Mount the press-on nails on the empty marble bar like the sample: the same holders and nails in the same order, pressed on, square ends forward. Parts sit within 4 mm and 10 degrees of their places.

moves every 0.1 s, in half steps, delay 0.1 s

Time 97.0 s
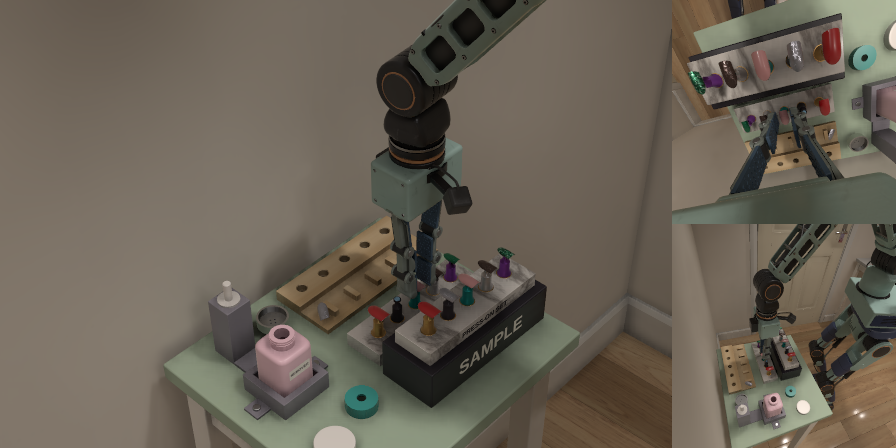C539 R518726505500600500429500429022e565593466

R500502500
R500500500500500500478
hold
hold
hold
hold
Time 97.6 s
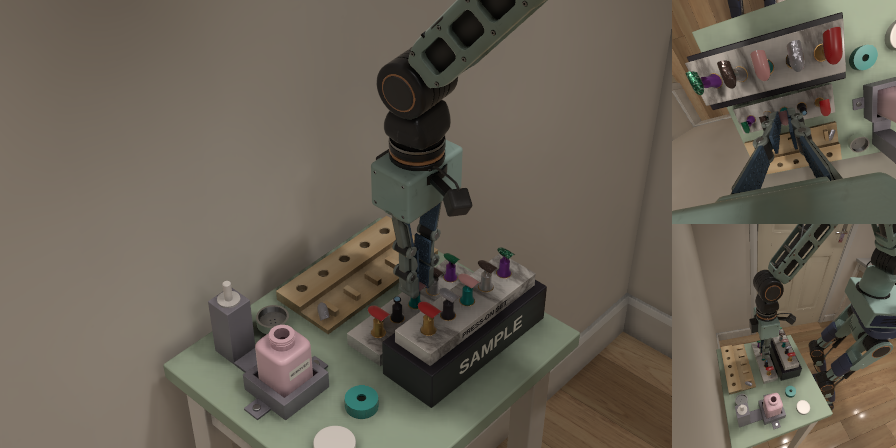C539 R518726505500600500429500429014e565593466

hold
hold
hold
R500496500
R500490500
R500488500
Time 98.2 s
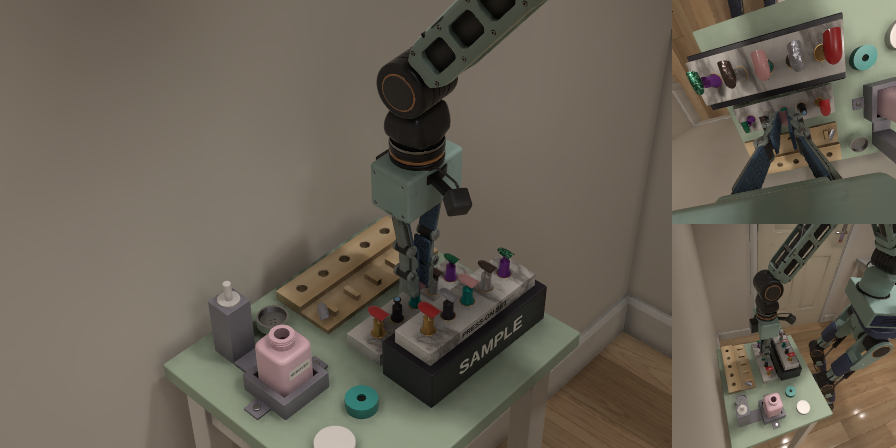C539 R518726505500600500429500429013e565593466

R500492500
hold
hold
hold
R500510500
R500518500500500500510
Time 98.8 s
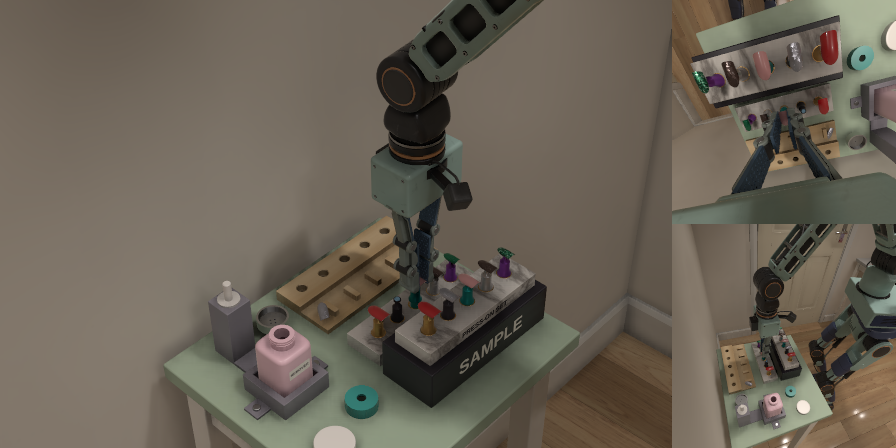C539 R518724505500600500429500429013e566592466

R500514500500500500508
hold
hold
R500496500
R500480500
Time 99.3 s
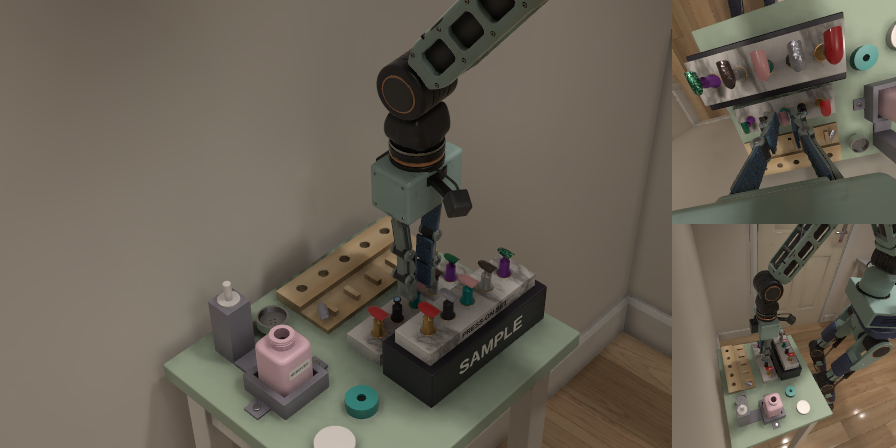C539 R518727505500600500429500429021e565593466

R494464499
R465458499
R432464497500500500506
R407486494
R399508494500500500513
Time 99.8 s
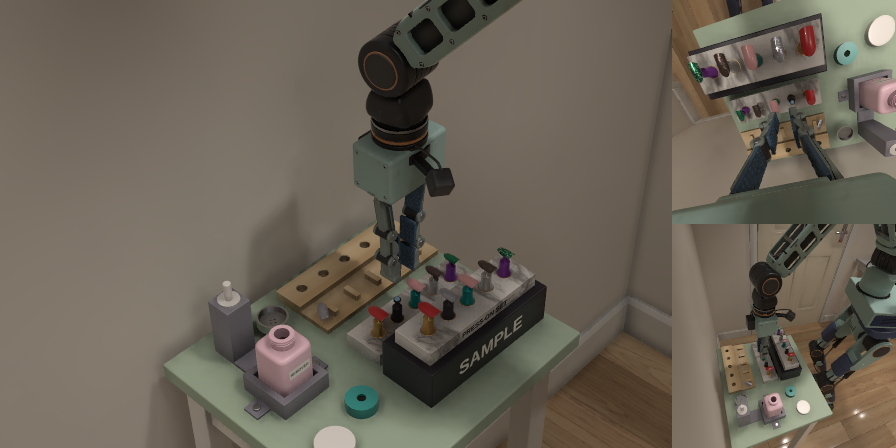C539 R508718505500600500429500429023e562595464

R407536494
R424554497
R457556498
R484546499
R496526501
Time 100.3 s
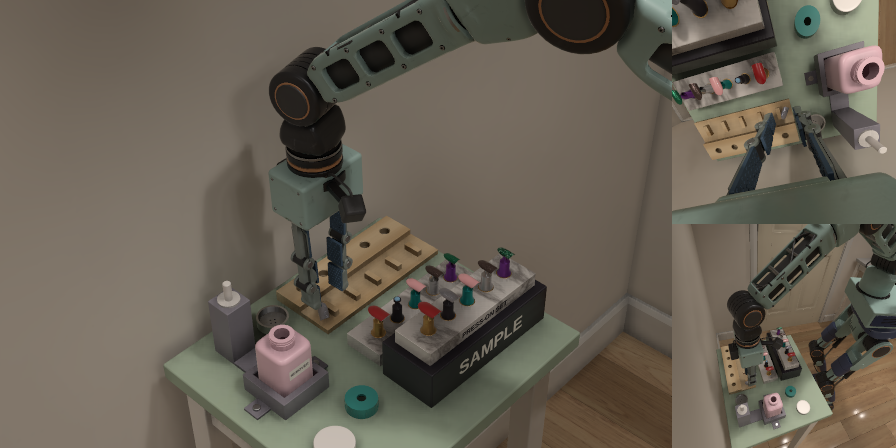C539 R490728504501600500429500429034e552610465

hold
hold
hold
R500500500500500500466
hold
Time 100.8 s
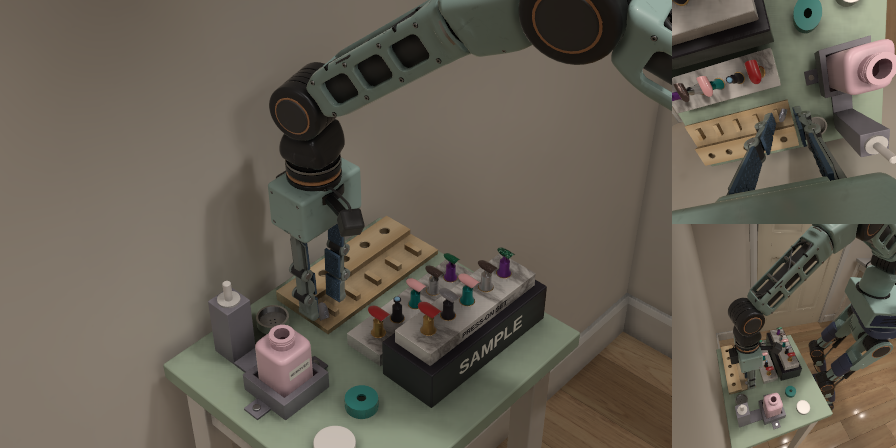C539 R489731504500600500429500429034e551612465

hold
hold
hold
hold
R500502500
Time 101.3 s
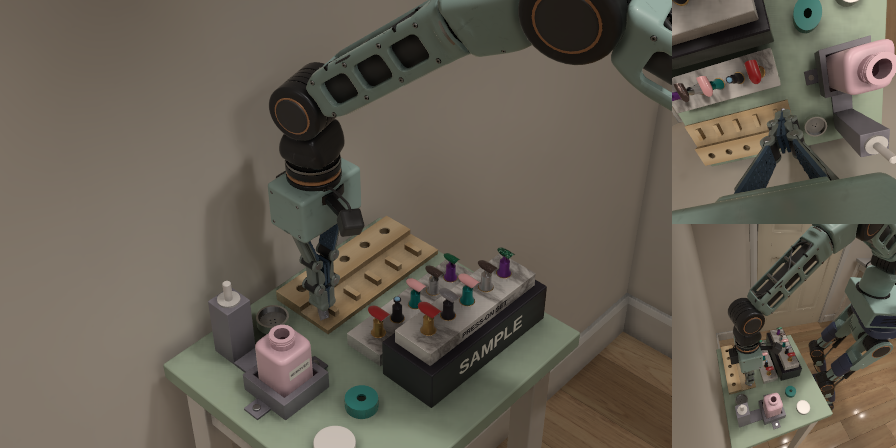C539 R489731504500600500429500429000e551612465

R500514500
R500524498500502500500
R500518498
hold
R500506498
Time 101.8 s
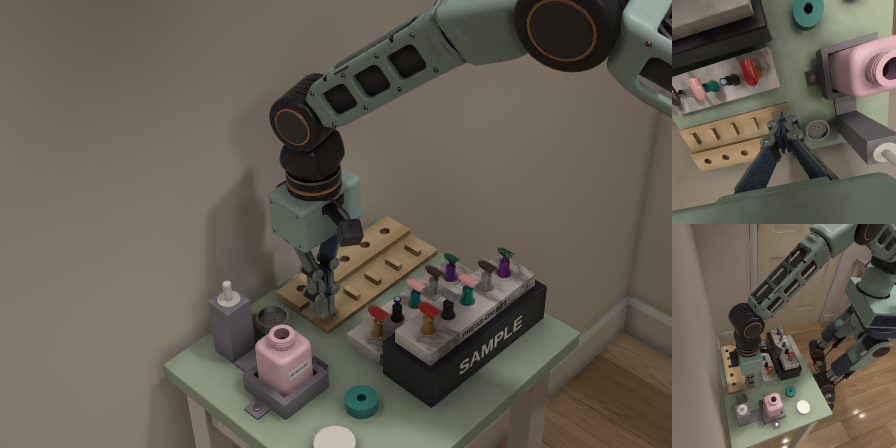C539 R489734504500600500429500430000e550614466

R497512496
R496512493
R496510491
R496508493
R499502496
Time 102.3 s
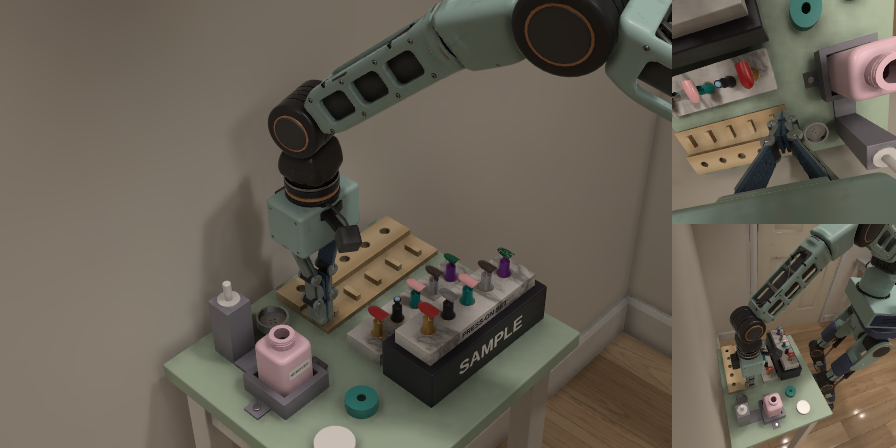C539 R488736503500600500429500430000e550615465

hold
R500500498
R500486500
R498472500500500500540
R501476506
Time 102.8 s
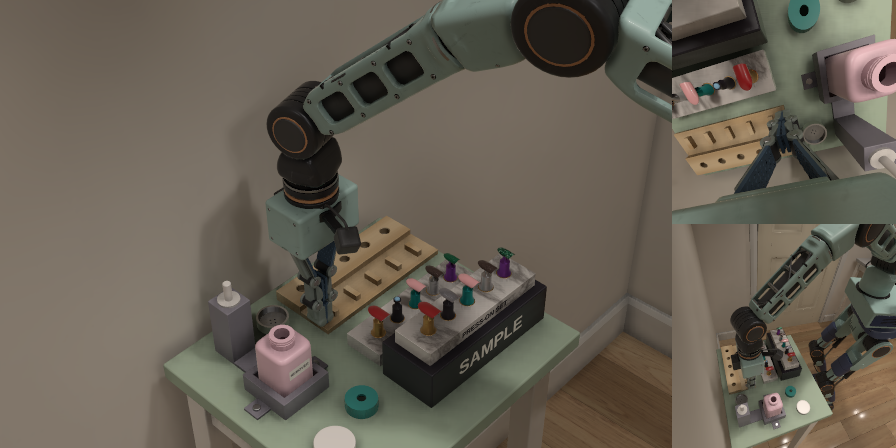C539 R488734502500600500429500430000e550613465

R504492507
hold
hold
hold
hold
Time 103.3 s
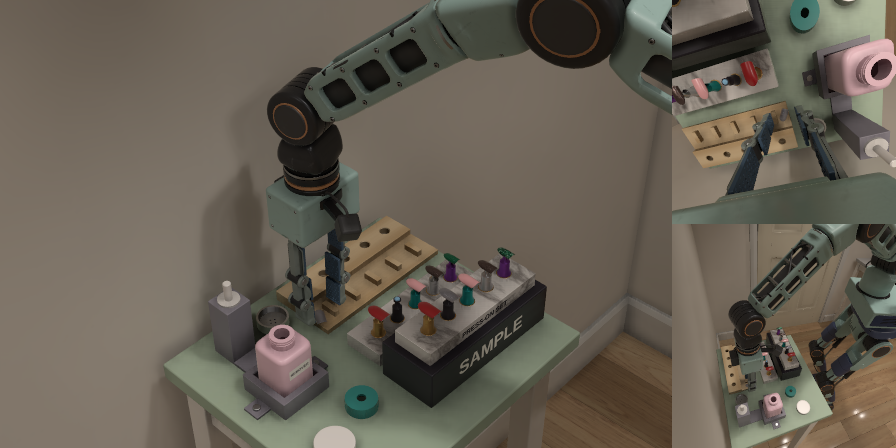C539 R488732503500600500429500430040e551613465

R500500502
hold
hold
hold
R498500500
R496500501500498500460
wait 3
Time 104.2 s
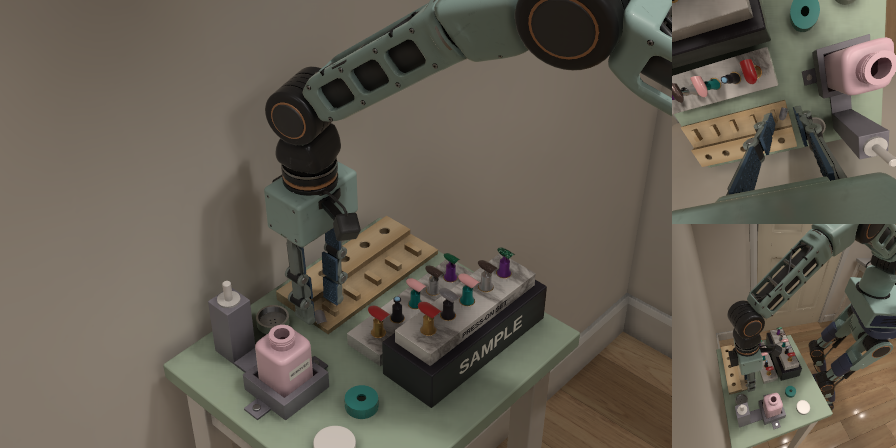C539 R488732503500600500429500429025e551613465

hold
hold
R500502500
R500510500
R500518500
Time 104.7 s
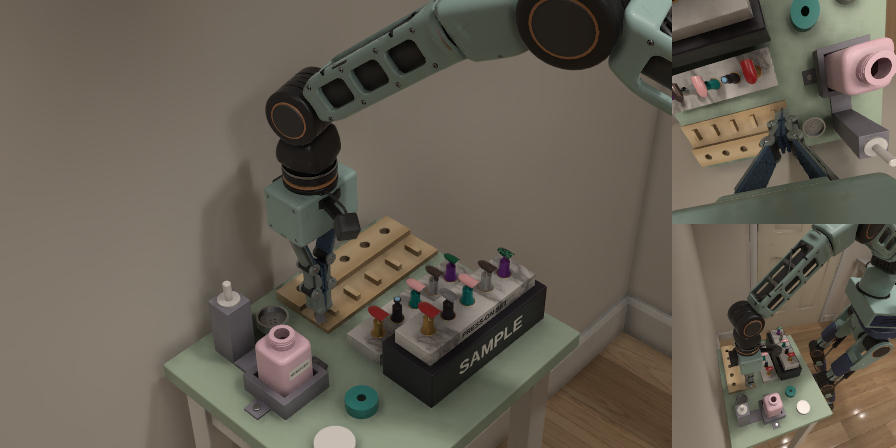C539 R488732503500600500429500429000e550613465

R498522500
R500520500
R500510500
R500504498
R499504496
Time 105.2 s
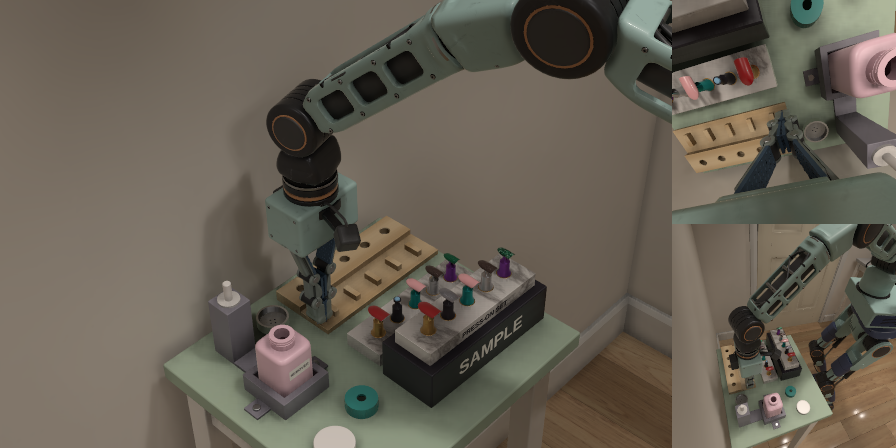C539 R488736503500600500429500429000e550616466

R500504492
R500504488
R501504485
R505504487
R510504490
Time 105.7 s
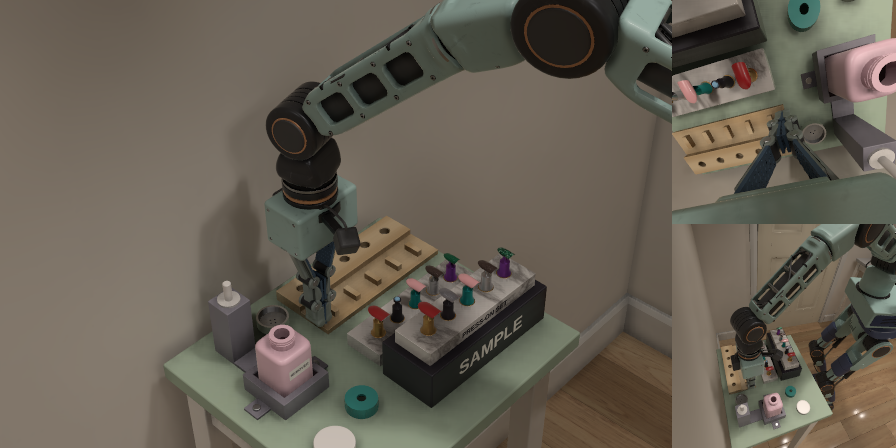C539 R488736502500600500429500429000e549615465

R509504494
R505502497
R502492498
R502482498500502500514
R500482500500508500500
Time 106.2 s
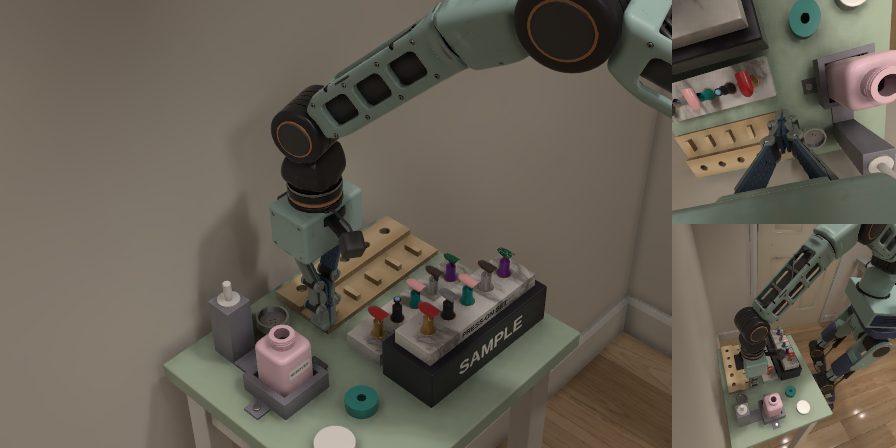C539 R489735500500600500429500429000e550613464

R502492500500516500527
R502500498500526500500e493500485
R502498498500534500512
R499498496500536500500
R500498498500538500500
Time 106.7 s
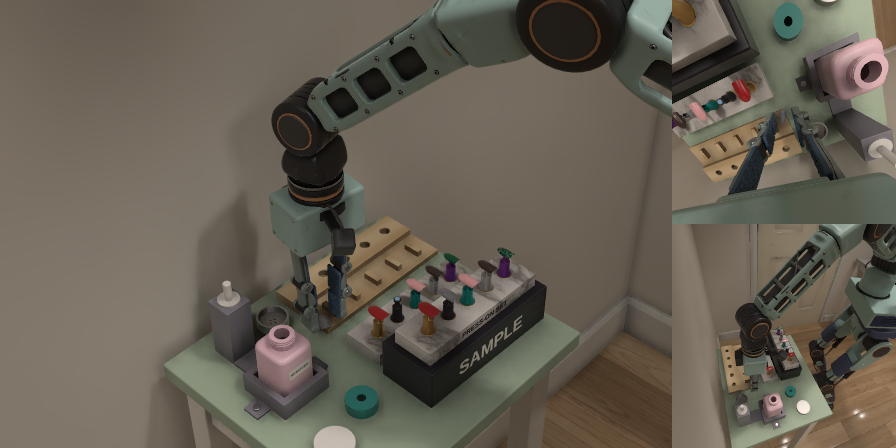C539 R489733500500600500417500444033e550611461

R502500498500538500500
R502498498500536500500
R500498500500530500500
R500498500500522500500
hold
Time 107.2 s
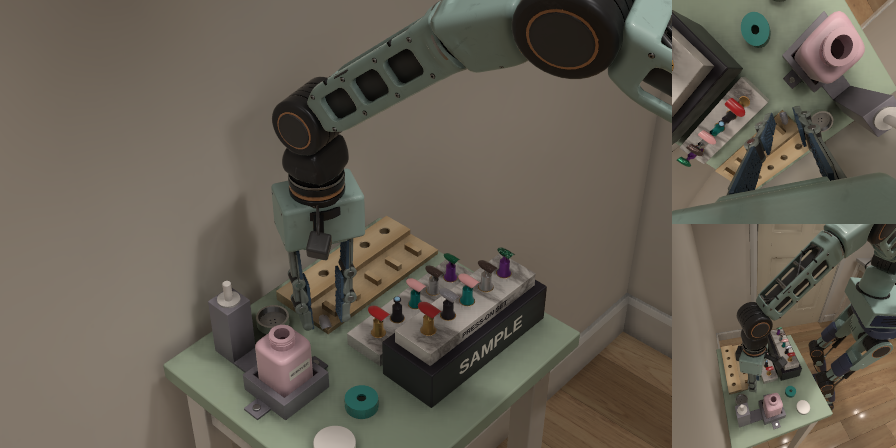C539 R490732499500600500403500474034e549611458

R500500500500502500500
R500500500
hold
hold
R502500502500496498500
R505500503500492498476
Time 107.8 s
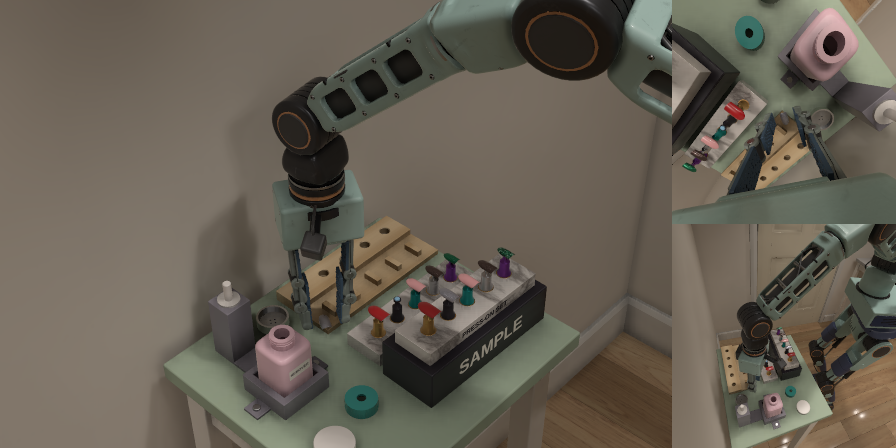C539 R490732499500600500402500478034e549611458

hold
hold
hold
hold
hold
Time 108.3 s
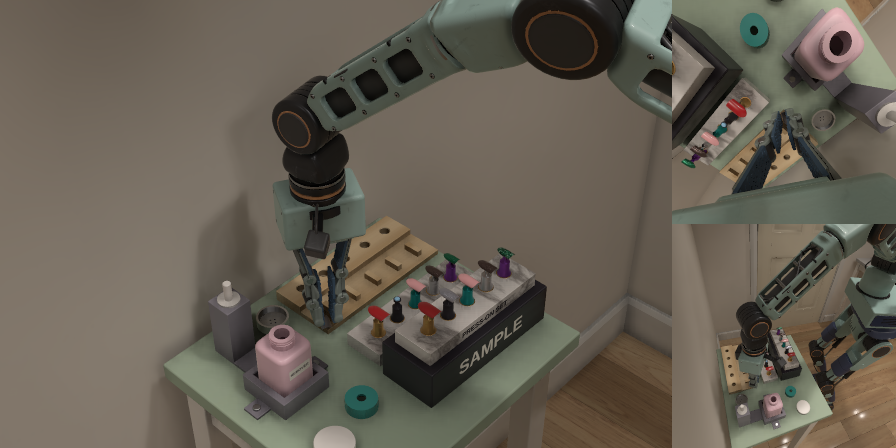C539 R490732500500600500403500475010e549611458

R500502500
R500516500
R500526500
R500520500
hold
R500500500500514500500
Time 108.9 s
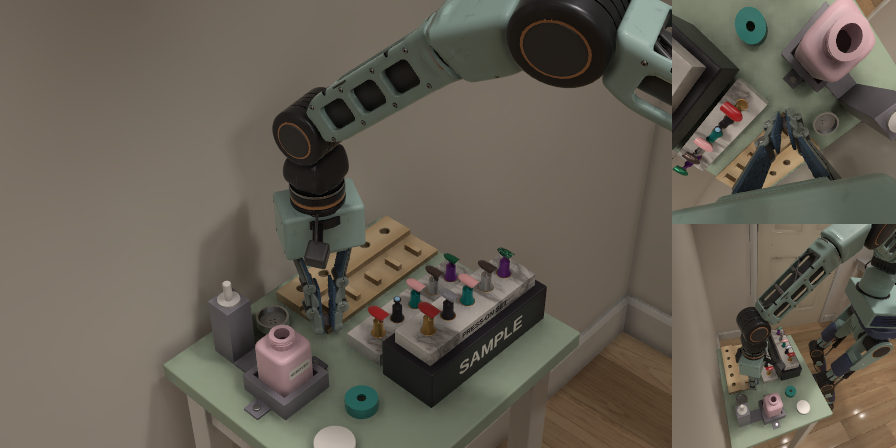C539 R490736500500600500403500475010e548614459

R498502500502528500500
R496502499502534500500
R495500497500534500500
R498500500500534500500
R498504498500534500500
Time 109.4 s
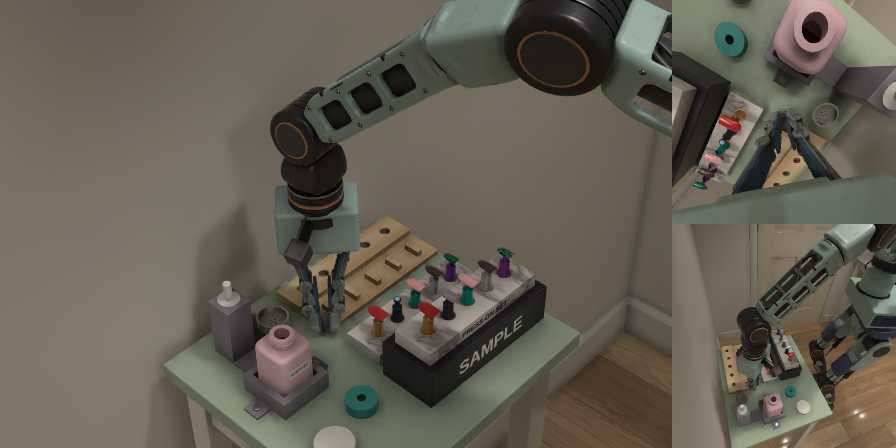C539 R490736499501600500400501501010e547614457

R496502499500534502500
R496500499500534500500
R498502500500534500500
R496500501500534500500
R498500500500534500500
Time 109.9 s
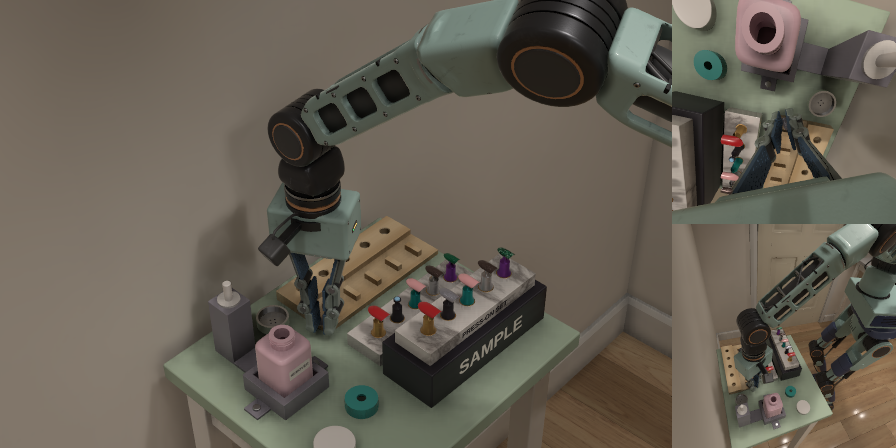C539 R489736499500600500407500536010e545616454

R496502501500534500500
R498502500500534500500
R498502500500534500500
R496504501500534500500
R498504500500532500500
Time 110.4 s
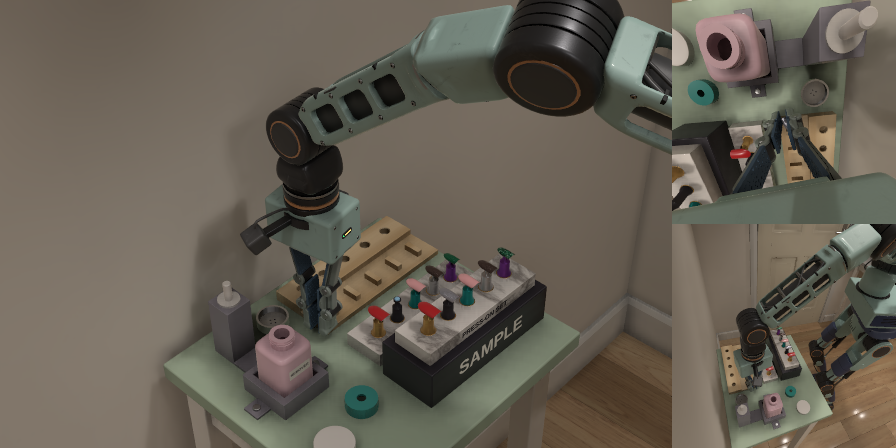C539 R488736499500600500421500562010e544617453

R498504500500522500500
R500502500500510500500
R500492500500504500500
R500480500500500500511
R493480493500496500500
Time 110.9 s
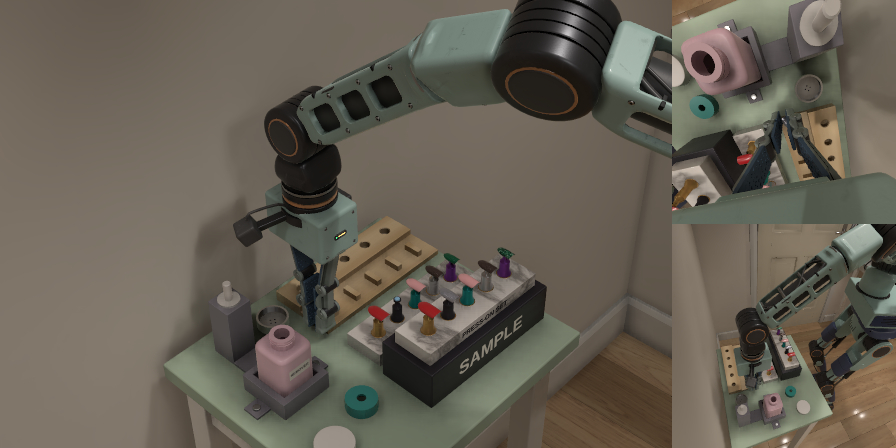C539 R488735500500600500431500573010e544617451

R487490488500494500500
R490498490
hold
R500500500
hold
hold
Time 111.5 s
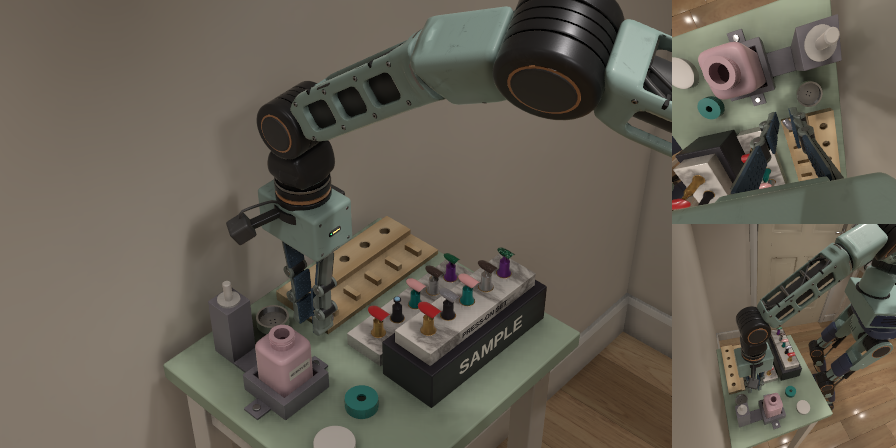C539 R486733498500600500429500571021e544616450

R500498500
R500496500500500500540
R500496500500500500540
R500498500500500500540
R500500500500500500536
hold
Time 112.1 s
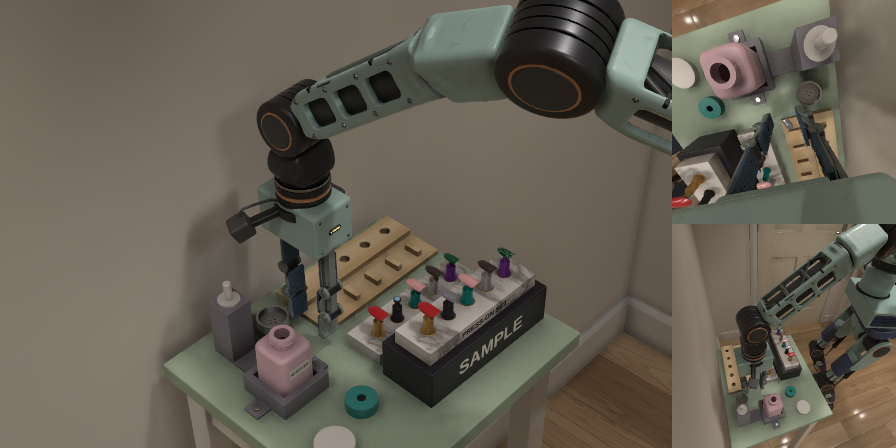C539 R486732498500600500429500571047e544616450

hold
hold
hold
R502500502500492500500
R505500503500484500500
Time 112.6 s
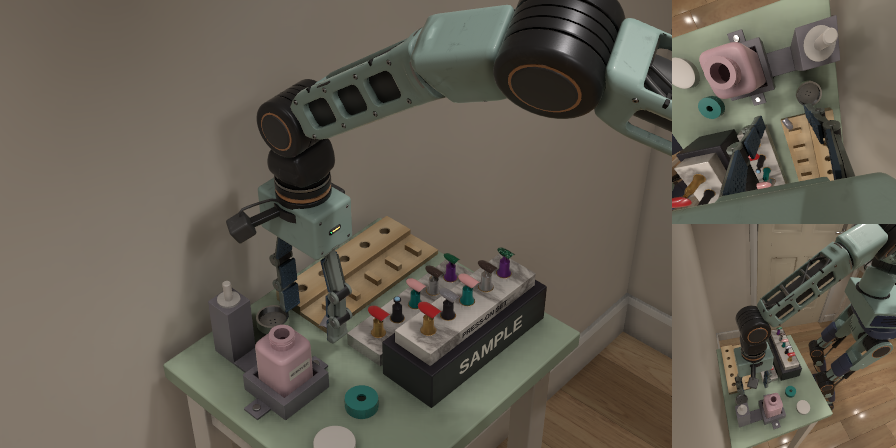C539 R486732498500600500428500569070e544615450

R507500507500476500500
R507500507500472500500
R508500509500470500500
R510500508500470500500
R509500506500476500500
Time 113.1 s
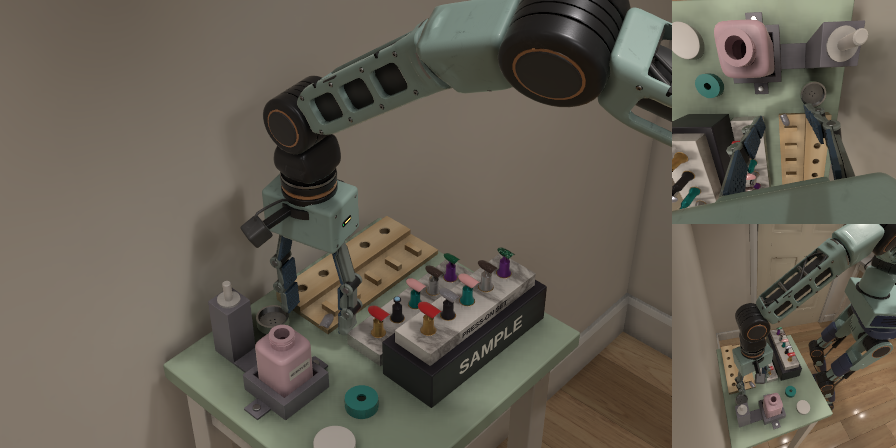C539 R488732500500600500414500551070e545614453

R507500505500482500500
R503500504500490500500
R500500502500496500500
hold
R500500500500500500460
R500500500500500500460
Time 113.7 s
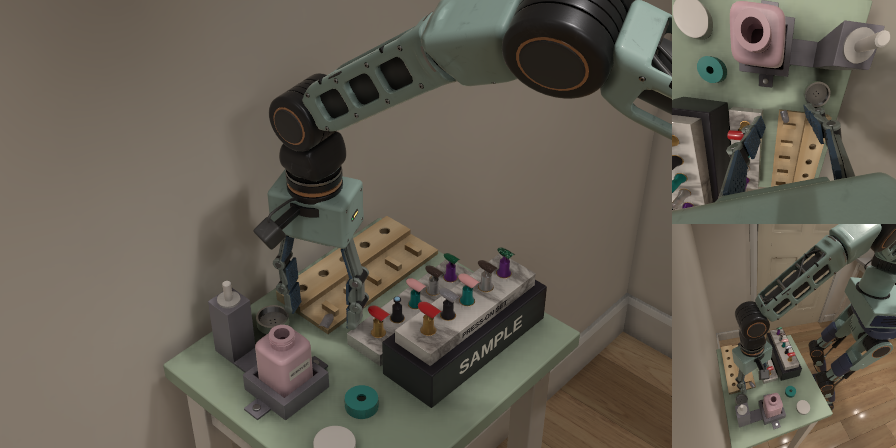C539 R489732501500600500408500540070e546613454

R500500500500500500460
R500500500500500500460
R500500500500500500460
hold
hold
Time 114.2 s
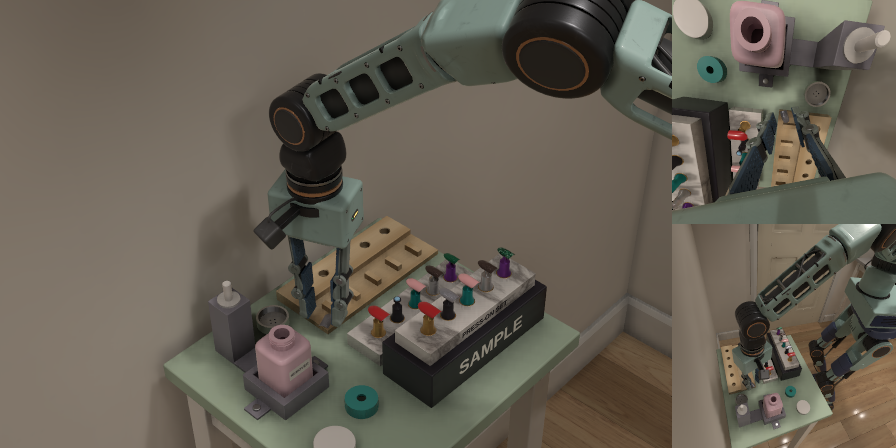C539 R489732501500600500408500540015e546613454

hold
R500502500
R500516500
R500530500
R500524500
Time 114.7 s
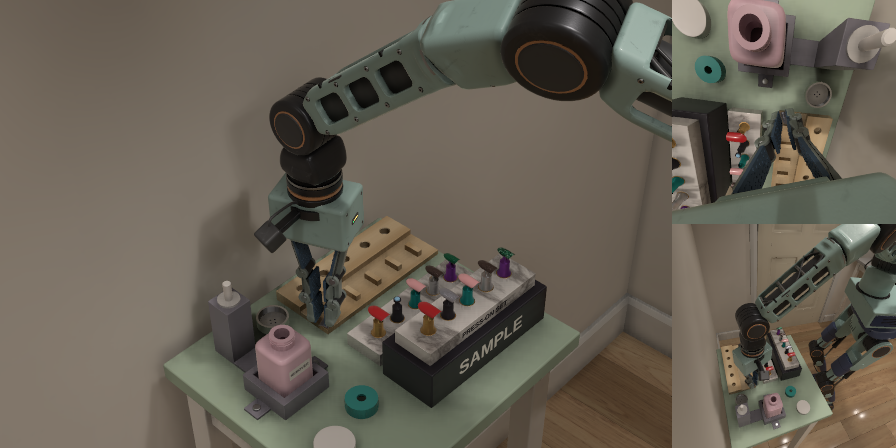C539 R489734500500600500408500540010e546614454

R500508500500502500500
R498502498500514500500
R493500497500526500500
R495500495500532500500
R495502497500532500500
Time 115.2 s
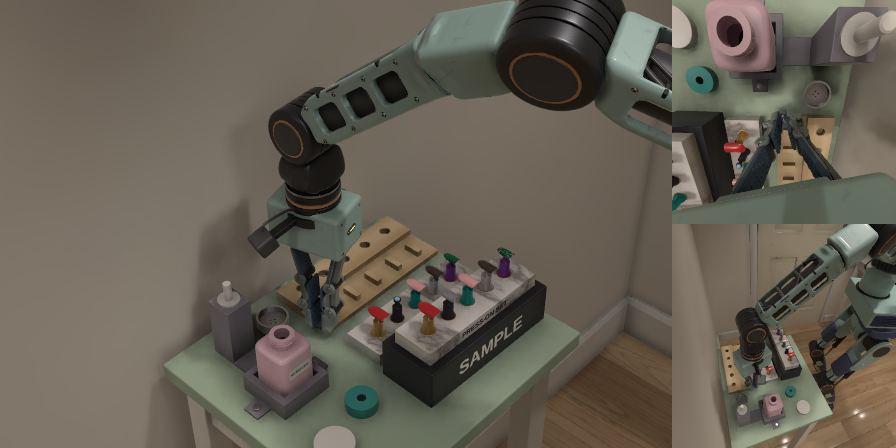C539 R488736500500600500414500552010e545616454

R496502499500532500500
R496500501500532500500
R505510495500522498500
R500504498500512500500
R502494500
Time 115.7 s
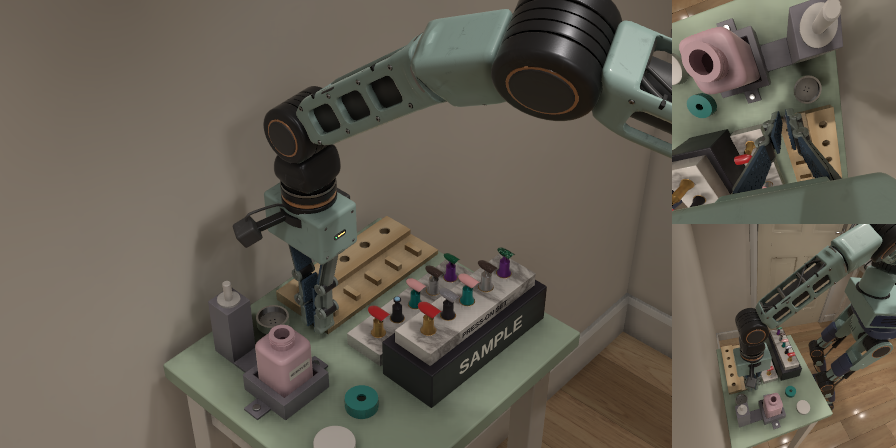C539 R487735500500600501430499572010e544617452

R500484498498500500511
R495482493500496500500
R489490488500494500500
R490498490
R495500497
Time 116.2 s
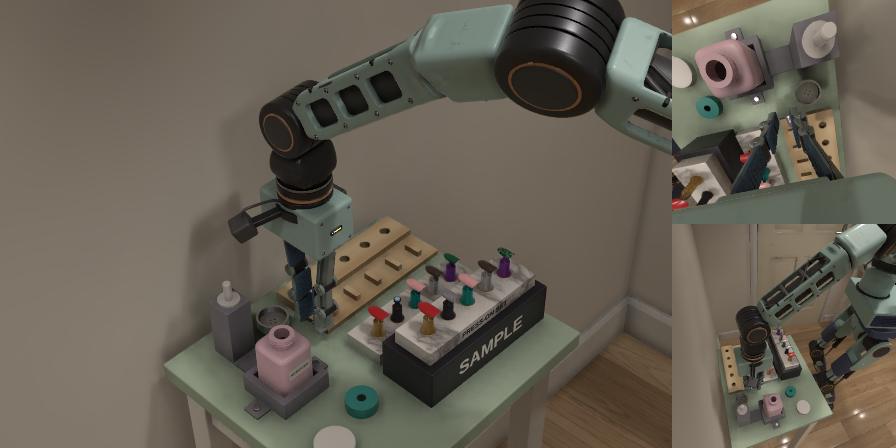C539 R486733498500600500429500571021e544616451

hold
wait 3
R500498500
R500496500500500500540
R500496500500500500540
R500500500500500500540
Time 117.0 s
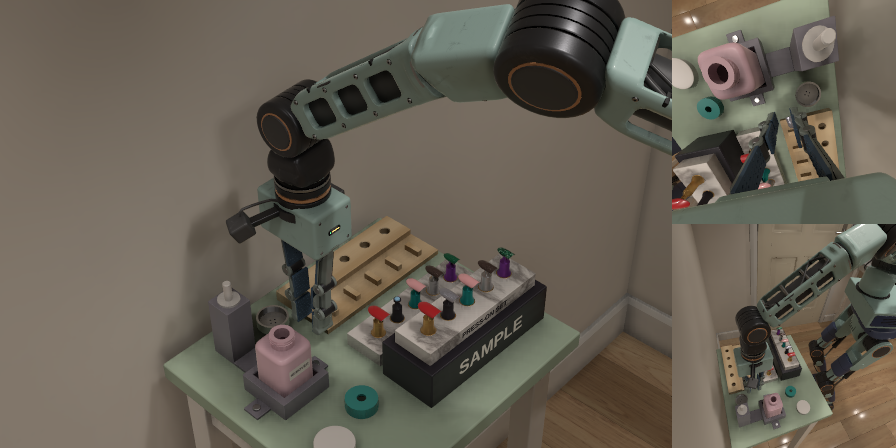C539 R486732498500600500429500571028e544616451

R500500500500500500536
hold
R500500500
hold
hold
R500500500500500500460
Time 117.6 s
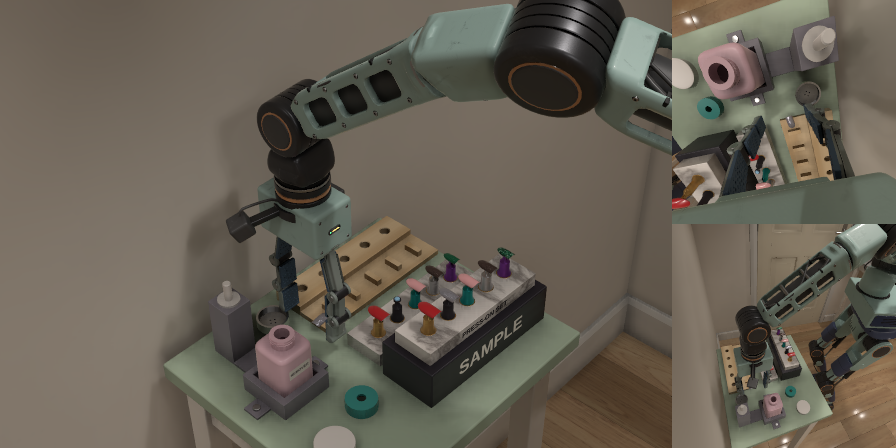C539 R486732498500600500429500571070e544616451

R500500500500500500460
R500500500500500500460
R500500500500500500460
R500500500500500500470
hold
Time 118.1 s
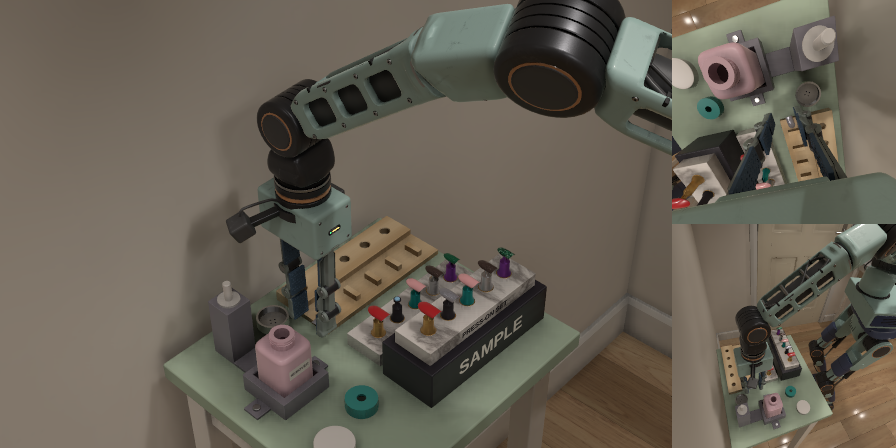C539 R486732498500600500429500571029e544616451

hold
hold
R498502502
R493508505
R493518507500500498500
R497528505
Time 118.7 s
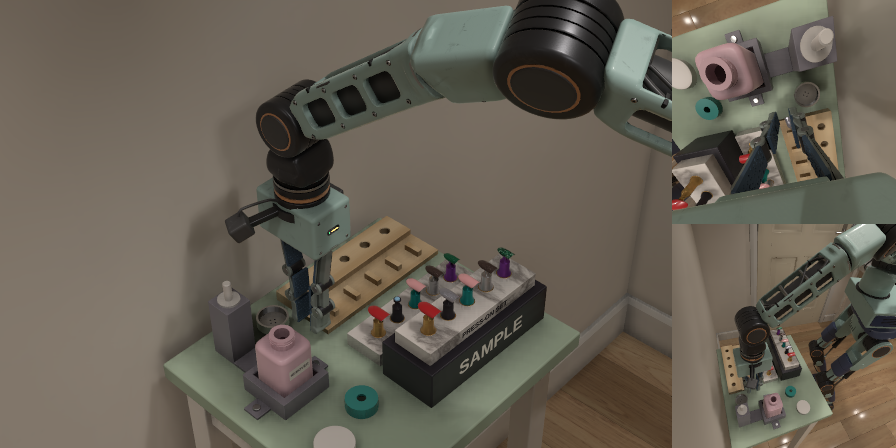C539 R485733499500600500429500571020e544617451

R500524502
R500514500
R500506500500500502491
hold
hold
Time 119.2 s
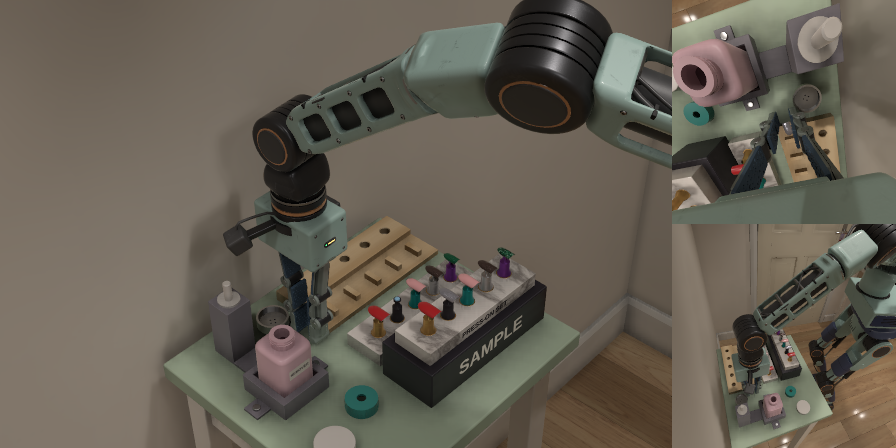C539 R485738499500600500429500571019e543621452

hold
R500490500e498498490
R500474500e502486489
R500468498
R502480500
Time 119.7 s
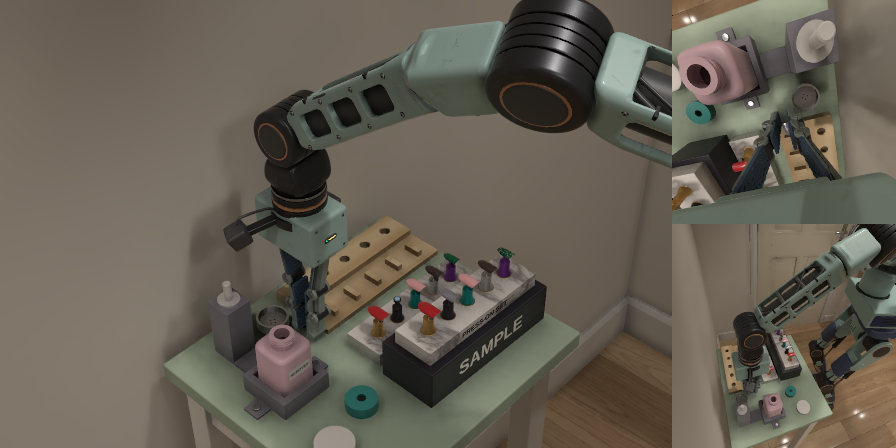C539 R485735499500600500429500571013e543619451

R502486502500488498500
R505480503500468498500
R513476505500444500500
R525480511500418500500
R532488516500404500500
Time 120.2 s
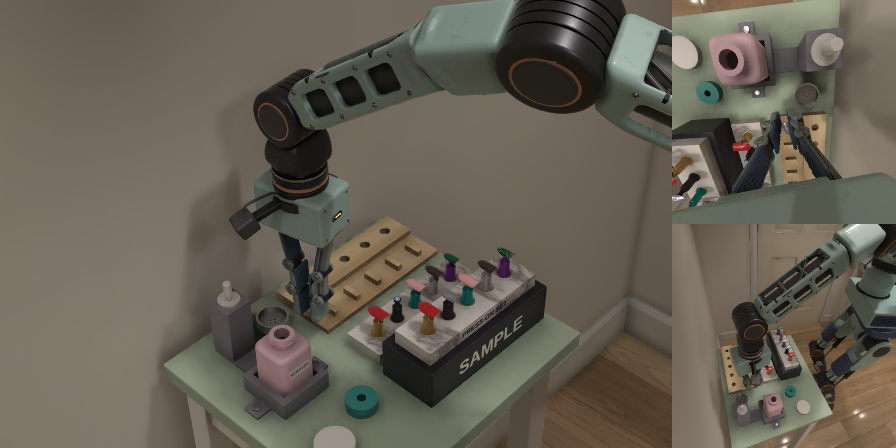C539 R486729500501600500415500552013e545614452

R531500514498400500500
R527512511498398500500
R520520508500398500500
R511522506500408500500
R505520503500424500500
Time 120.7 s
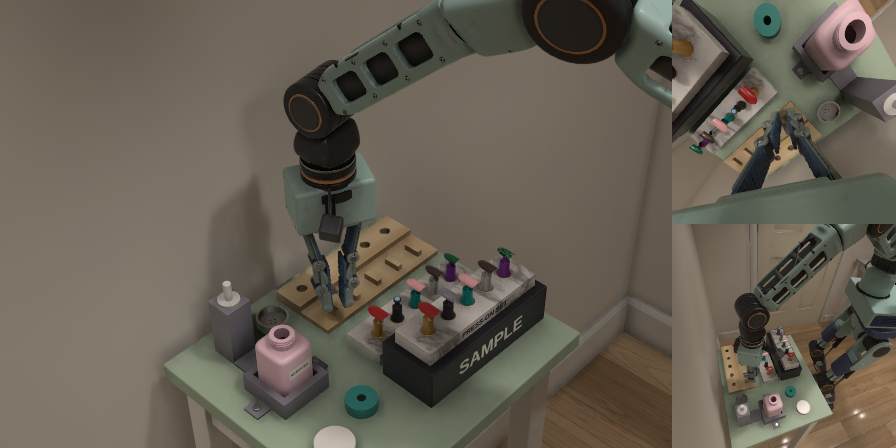C539 R494731503500600501411500454013e552609462

R502516502500450500500
R502512500500476500500
R500512498
R500514500
R500510500500502500508
